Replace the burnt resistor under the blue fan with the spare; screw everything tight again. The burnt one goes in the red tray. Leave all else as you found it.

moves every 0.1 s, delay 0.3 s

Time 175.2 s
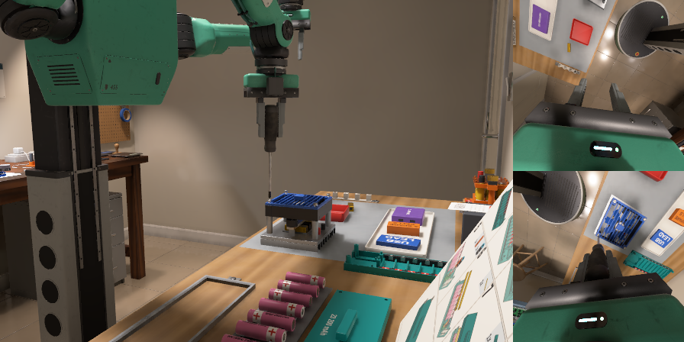C509 R509519487500600499598500520029e462403435 L524472570499600500402499518045e511445657

R499503500501454500500
R499502500501443500500
R499502500502441500500
R499502500502441500500
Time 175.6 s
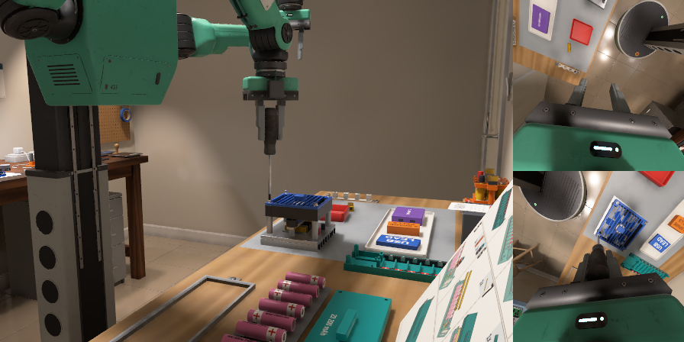C509 R509521487500600500594500535029e463406433 L524472570499600500402499518045e511445657

R498502500502441499500e501518488
R498502499502441499500
R498501500501441500500
R499501500501441500500
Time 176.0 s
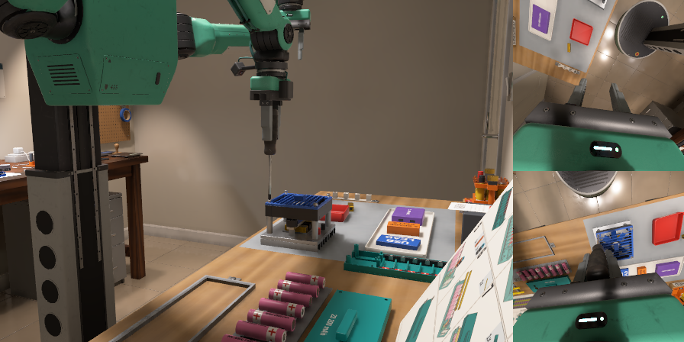C509 R509521487500600500534501594029e463414426 L524472570499600500402499518045e511445657

R498501499501441500500e500515491
R498501499501442500500
R498501499501441499500
R499501499501441499500e500513494
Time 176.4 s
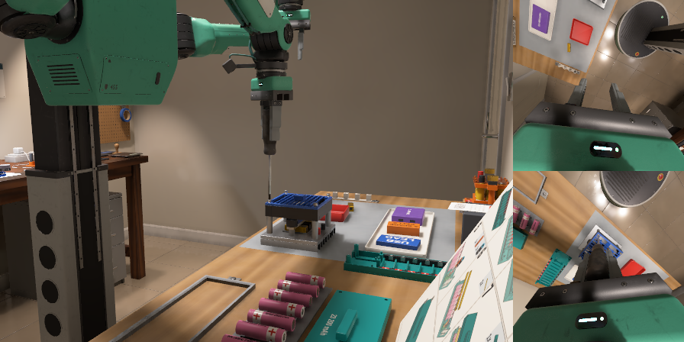C509 R509521488500600500440500580029e463421420 L524472570499600500402499518045e511445657

R499501499501441499500
R499501499501441499500e501510497
R499501499501441499500
R499501499501441499500
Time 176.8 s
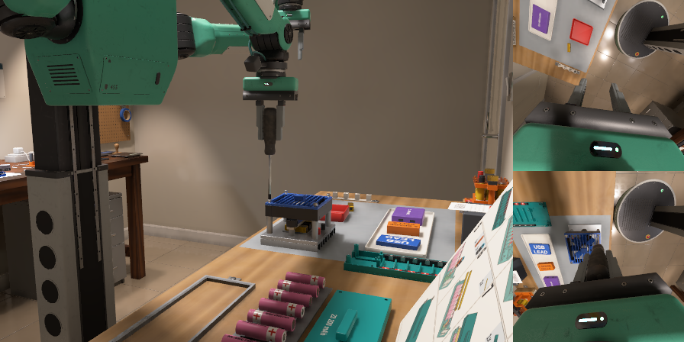C509 R509521488500600500400500504029e463426417 L524472570499600500402500518045e511445657

R499501499501441499500e501510498
R499501499501441499500
R500501499501441499500
R500501499501441499500e500508497
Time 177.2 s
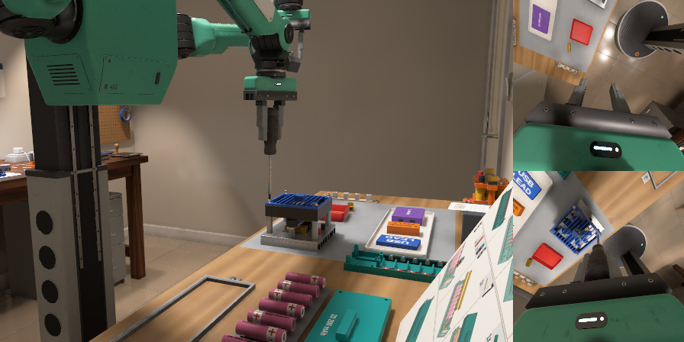C509 R508521488499600500426499433029e462429416 L524472570499600500402499518045e511445657

R499500499501445498500
R499496500501465498500
R500493500500492499500
R500493500500523499500
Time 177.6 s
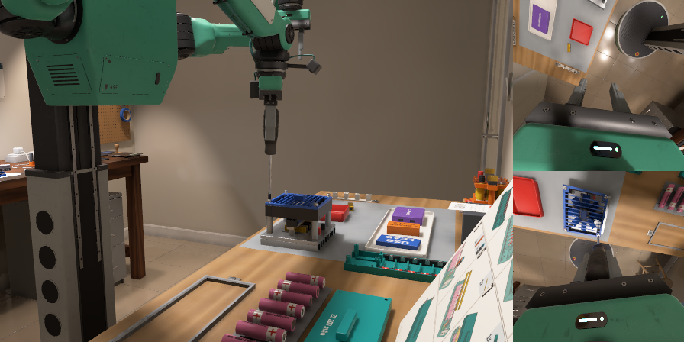C509 R508521487498600500505500400029e462432415 L524472570499600500402499518045e511445657

R498496500500546500500e500492503
R498499499500556500500
R498499499499558500500
R498499500499558501500e502493505
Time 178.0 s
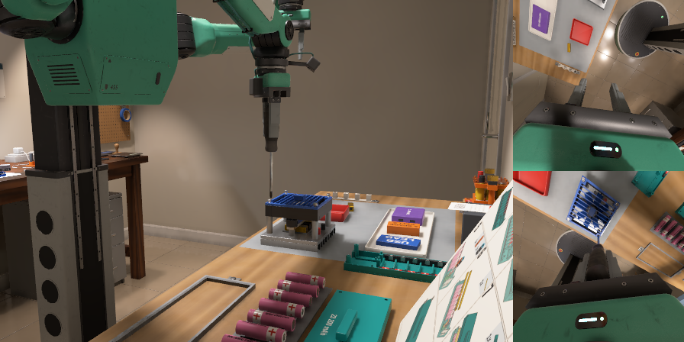C509 R509519487500600500510500400029e462431415 L524472570499600500402499518045e511445657

R498499500500558500500
R499499500500558500500
R499499499500559500500e501491506
R499499499499559500500
